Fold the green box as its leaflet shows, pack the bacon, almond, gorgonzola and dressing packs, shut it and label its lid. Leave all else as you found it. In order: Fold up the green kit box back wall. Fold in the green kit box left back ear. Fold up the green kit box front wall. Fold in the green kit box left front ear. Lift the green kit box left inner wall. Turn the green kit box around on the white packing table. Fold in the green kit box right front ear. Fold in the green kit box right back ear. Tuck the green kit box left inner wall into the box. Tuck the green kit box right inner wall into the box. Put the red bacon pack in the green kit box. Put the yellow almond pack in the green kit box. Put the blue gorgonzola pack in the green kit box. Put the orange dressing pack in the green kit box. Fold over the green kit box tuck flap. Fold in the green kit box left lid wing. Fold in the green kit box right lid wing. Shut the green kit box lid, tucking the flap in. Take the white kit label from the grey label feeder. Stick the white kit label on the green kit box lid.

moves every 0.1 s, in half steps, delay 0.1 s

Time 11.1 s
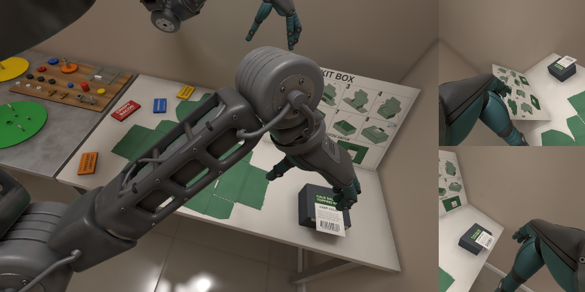C552 R543579299500600501597500477096t515488623i521606624m504606625r487607622e447574267 L538568400500600500403500524096t515512623i521394624m504394625r487393622e460575452

hold
hold
L500496500
hold
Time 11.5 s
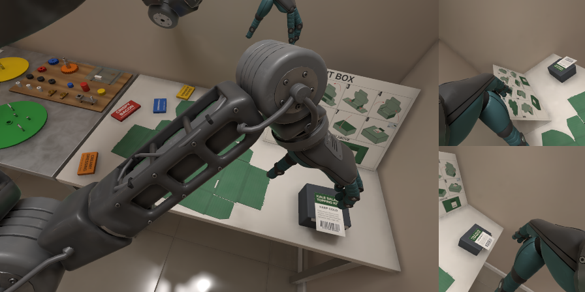C552 R543578299500600501597500477096t515488623i521606624m504606625r487607622e447571266 L538567400500600500403500524096t515512623i521394624m504394625r487393622e459572452

R500498500
B494500500
B482500500
B466500500
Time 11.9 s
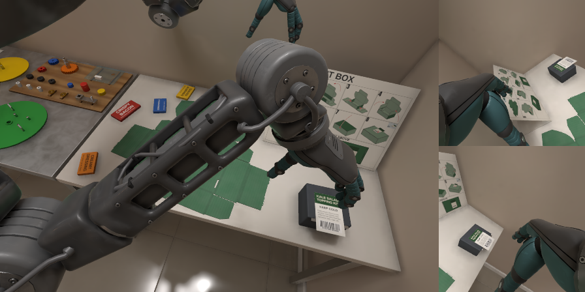C552 R543578299500600501597500477096t515488623i521606624m504606625r487607622e446571267 L538566400500600500403500524096t515512623i521394624m504394625r487393622e458572452

B452500500
B443500500
B439500500
B439500500
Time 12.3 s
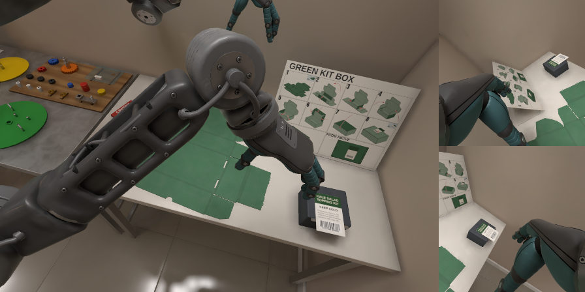C552 R525578303500600501597500477096t515488623i521606624m504606625r487607622e429571271 L520567404500600500403500524096t515512623i521394624m504394625r487393622e441572456

B444500499
B453500499
B466500500
B481500500
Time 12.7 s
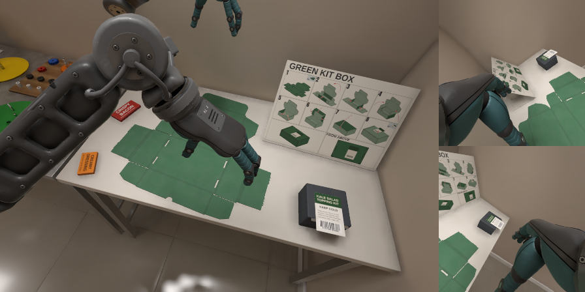C552 R502578309500600501597500477096t515488623i521606624m504606625r487607622e406571276 L497567410500600500403500524096t515512623i521394624m504394625r487393622e419572462

hold
hold
hold
hold
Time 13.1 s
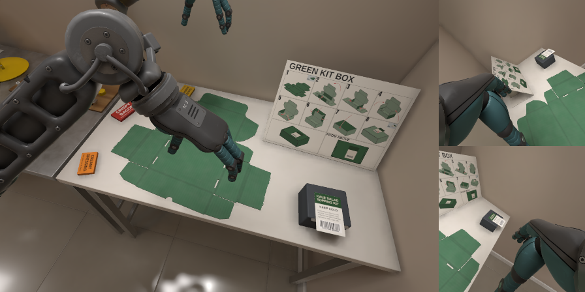C552 R498578310500600501597500477096t515488623i521606624m504606625r487607622e401571277 L493567411500600500403500524096t515512623i521394624m504394625r487393622e414572463

hold
hold
hold
Li499500500m500507500r500502500
Li497500500m500533494r500520501
